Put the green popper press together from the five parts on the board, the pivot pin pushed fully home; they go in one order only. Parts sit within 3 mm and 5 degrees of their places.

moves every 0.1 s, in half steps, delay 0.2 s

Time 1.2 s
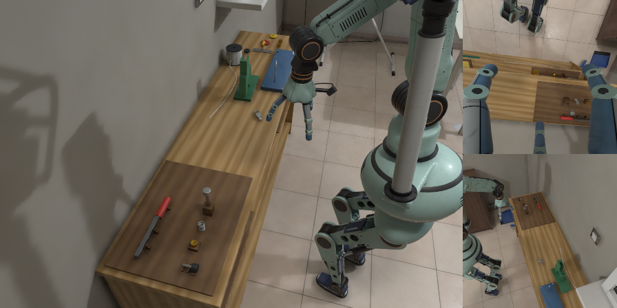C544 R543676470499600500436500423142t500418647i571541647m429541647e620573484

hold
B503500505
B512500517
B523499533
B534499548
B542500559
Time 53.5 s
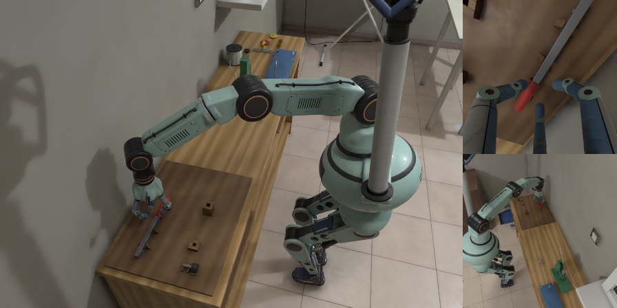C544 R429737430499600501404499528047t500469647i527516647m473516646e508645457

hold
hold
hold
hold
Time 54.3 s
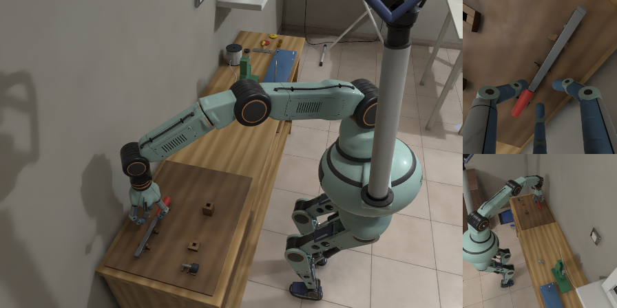C544 R428737427499600501404499528047t500469647i527516647m473516646e507645452

R499530498t500505500i495497500m504498500
R499524498
R500514500t500505500m504498500
R500506500t500505500i495497500m504498500
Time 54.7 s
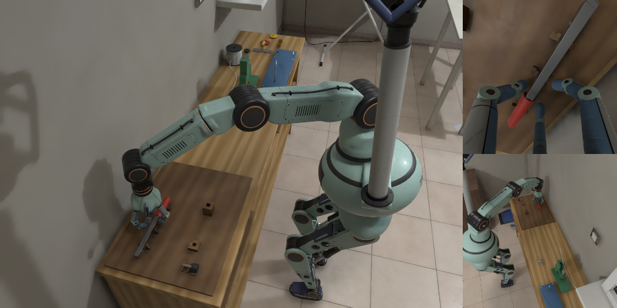C544 R428744426499600501404499528043t500471647i526515647m475515646e506649451

R500502500t500505500i495497500m504498500
Rt500501500m504498500
Ri495496499m504498500
Ri494495499m504497500
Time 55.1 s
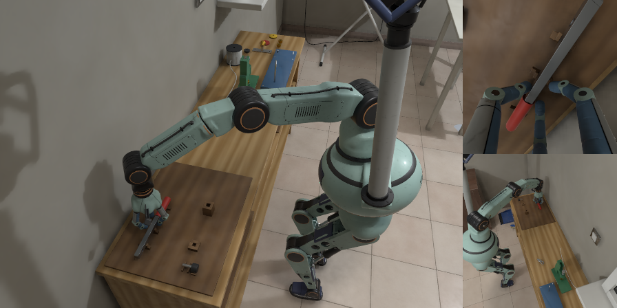C544 R428745426499600501404499528033t500476647i521513647m479512646e506651451

Rt500499500m504497500
Ri499498499m504497500
Rm504498500
Rm504498500
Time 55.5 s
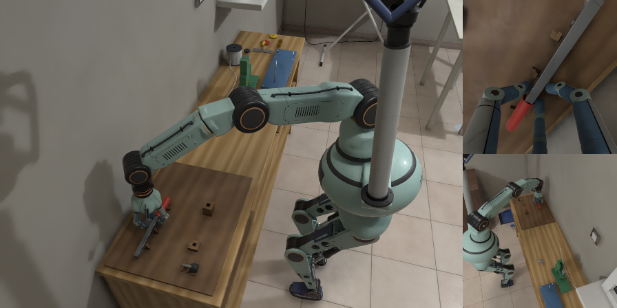C544 R428745426499600501404499528027t500475647i517511647m483510646e506651451

Rm504498500
Rm504497500
Rm504497500
Rm504497500
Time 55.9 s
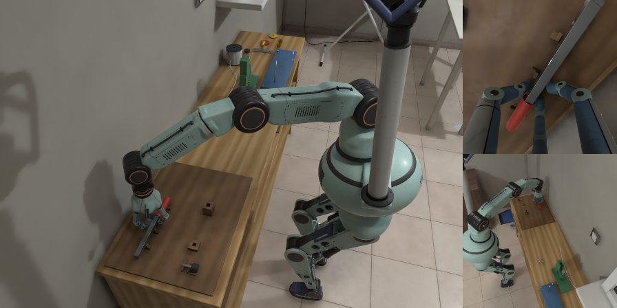C544 R428745426499600501404499528024t500475647i518511647m488507647e506651451

Rm505498500
Rm505498500
Rt500502499i499499499m502499499
Rt500507498i492495497m507496495
